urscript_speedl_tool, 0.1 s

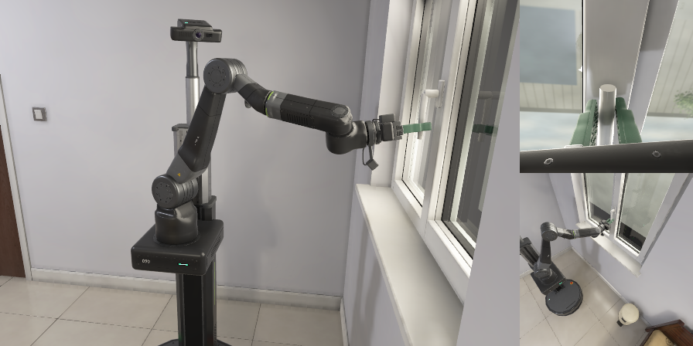R 441 161 1026, 98 -16 -9, 11 17 98, 19. Camera 1543, 1 28 96, 100 -2 0

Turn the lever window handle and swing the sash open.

speedl(in_tool([0.000, -0.082, -0.002, -0.09, 0.04, -0.70]), a=5)
rq_move(255)
